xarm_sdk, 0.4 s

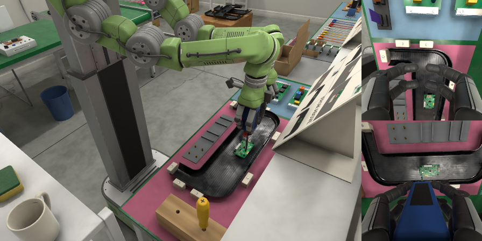R 571 30 945, 0 0 -100, 0 100 0, 35, tips 19 -25 146, 18 26 146, -18 26 146, -18 -25 146. L 511 266 874, 0 0 -100, 100 1 0, 12, tips 18 14 131, 18 -14 131, -18 -14 130, -18 14 130. Base. Camera 798 -567 1477, -50 58 -64, 79 61 -7
right.set_servo_cartesian([571.3, 29.7, 944.9, -180.0, -0.1, 179.9])
right.set_gripper_position(238)
right.move_thumb(18.6, -25.3, 145.9)
right.move_index(18.4, 26.0, 146.1)
right.move_middle(-18.4, 26.1, 146.1)
right.move_ring(-18.4, -25.3, 145.9)
left.set_servo_cartesian([511.0, 266.3, 873.8, -180.0, 0.1, 90.4])
left.set_gripper_position(79)
left.move_thumb(18.4, 14.0, 130.8)
left.move_index(18.4, -13.7, 130.6)
left.move_middle(-18.4, -14.0, 130.1)
left.move_ring(-18.4, 14.0, 130.4)
base.move(0.0, 0.0, 0.0)

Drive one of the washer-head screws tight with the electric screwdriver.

right.set_servo_cartesian([571.4, 28.1, 943.9, -180.0, -0.1, 179.9])
right.set_gripper_position(137)
right.move_thumb(18.4, 0.4, 135.5)
right.move_index(18.4, -10.6, 129.7)
right.move_middle(-18.4, -10.5, 129.6)
right.move_ring(-18.4, 10.4, 129.5)
left.set_servo_cartesian([510.9, 265.2, 874.8, -180.0, 0.0, 90.4])
left.set_gripper_position(80)
left.move_thumb(18.4, 13.5, 130.9)
left.move_index(18.4, -13.5, 130.6)
left.move_middle(-18.4, -13.6, 130.2)
left.move_ring(-18.4, 13.9, 130.4)
base.move(0.1, 0.0, 0.0)
